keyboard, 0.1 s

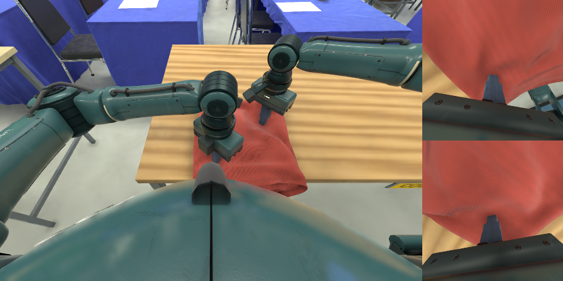R 164 395 366, 2 100 -1, -71 2 70, 0. L 15 395 230, 0 100 0, 70 -1 -71, 0. Base. Head 0 54. Camera 1215, 0 81 59, 100 0 0

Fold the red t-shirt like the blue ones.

B -3 9 0.0
